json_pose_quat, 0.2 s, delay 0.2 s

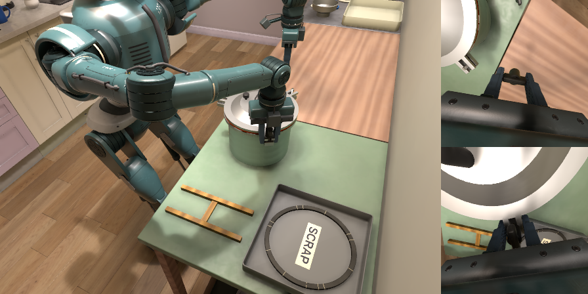R 503 -40 920, 1 0 -100, 87 50 0, 29. L 449 289 986, -1 1 -100, -26 97 1, 38. Base. Camera 671 -633 1486, -34 63 -70, 90 44 -5
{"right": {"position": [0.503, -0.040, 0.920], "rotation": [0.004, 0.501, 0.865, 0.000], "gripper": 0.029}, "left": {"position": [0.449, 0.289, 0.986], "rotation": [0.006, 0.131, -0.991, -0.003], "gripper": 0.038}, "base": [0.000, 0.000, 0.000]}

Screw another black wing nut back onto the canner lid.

{"right": {"rotation": [0.004, 0.501, 0.865, -0.001], "gripper": 0.000}, "left": {"position": [0.495, 0.212, 0.989], "rotation": [0.002, 0.466, -0.885, -0.005], "gripper": 0.029}}
